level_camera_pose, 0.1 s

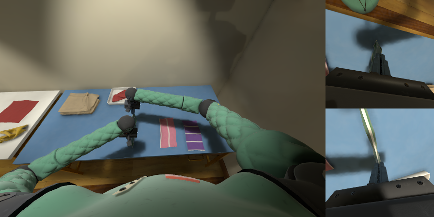R -241 719 520, -17 99 -1, -98 -17 -5, 2. L -229 719 294, -17 99 -1, -98 -17 -6, 2. Base. Camera 1667, 0 79 61, 100 0 0
R440680380483599499402483495002 L443680324483599499402483494002 B500500500

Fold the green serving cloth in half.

R440680380483599499402483495000 L443680324483598499402483494000
